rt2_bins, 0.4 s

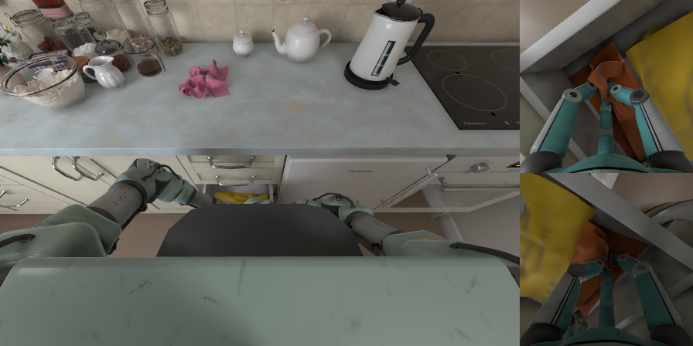R 341 12 506, 13 -1 -99, -99 0 -13, 0, tips 0 -3 148, 9 8 148, -5 4 148. L 341 190 505, 12 28 -95, 99 -3 12, 1, tips 0 7 147, 8 -5 147, -8 -6 148. Base. Head 0 60. Camera 92 1 1386, 50 0 -87, 0 -100 0

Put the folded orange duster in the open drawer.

0 127 129 127 130 134 128 230 128 84 151 169 152 161 86 152 162 127 128 128 126 134 128 228 128 170 150 169 105 160 85 103 162 128 128 128 128 128
